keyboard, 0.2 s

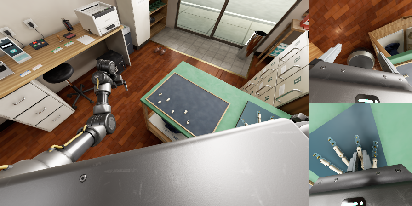R 791 615 176, 0 100 0, 60 0 -80, 15. L -263 591 454, 0 100 0, 98 0 20, 110. Base. Camera 662, 0 86 51, 100 0 0

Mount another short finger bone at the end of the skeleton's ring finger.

R> f4 x15
